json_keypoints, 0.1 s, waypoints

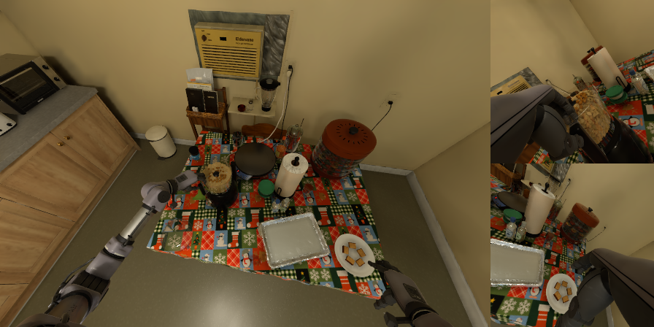R 360 -386 326, 0 0 -100, 100 0 0, 96, tips 15 -12 123, 26 105 124, 5 106 125, -16 106 122, -40 102 103. L 511 364 265, 35 -19 -92, -81 42 -40, 28, tips 14 -25 124, 22 -66 126, 5 -68 125, -12 -43 56, -28 -40 51. Base. Head 20 55. Camera 228 25 995, 54 20 -82, 34 -94 0
{"right": {"points": [359.6, -386.2, 445.7, 301.6, -386.2, 325.8, 417.6, -386.1, 325.7], "thumb": [15.0, -12.0, 123.1], "index": [25.9, 105.4, 124.4], "middle": [5.0, 106.3, 125.3], "ring": [-16.1, 106.2, 121.7], "little": [-39.7, 102.0, 103.2]}, "left": {"points": [468.4, 387.4, 374.9, 491.4, 374.5, 255.4, 530.0, 354.4, 274.5], "thumb": [14.5, -24.6, 123.7], "index": [22.2, -66.4, 125.7], "middle": [5.0, -68.0, 125.0], "ring": [-11.8, -42.7, 55.7], "little": [-27.7, -40.1, 51.2]}, "base": [0.0, 0.0, 0.000], "head": [0.349, 0.960]}

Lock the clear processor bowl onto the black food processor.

{"right": {"points": [360.0, -385.6, 445.4, 302.0, -385.6, 325.4, 418.0, -385.6, 325.4]}, "left": {"points": [467.5, 388.1, 377.0, 498.0, 371.4, 260.9, 525.0, 357.3, 274.9], "thumb": [24.6, -82.3, 87.9], "index": [19.4, -32.0, 108.6], "middle": [5.0, -40.0, 108.0], "ring": [-11.6, -42.3, 55.9], "little": [-27.4, -39.7, 51.4]}, "base": [-0.2, -0.5, 0.000], "head": [0.338, 0.964]}
